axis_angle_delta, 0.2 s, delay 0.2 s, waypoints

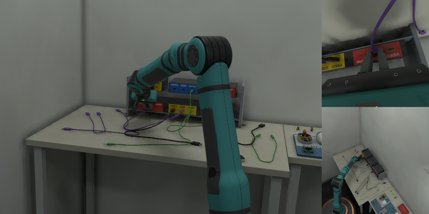R 786 452 70, 76 -1 -65, 2 100 0, 15. Camera -1083 0 565, 95 20 -25, 21 -98 4

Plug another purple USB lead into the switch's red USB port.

position: 0.0 0.0 0.0; rotation: -0.80 -0.59 -0.11 0.1; gripper: 2.5
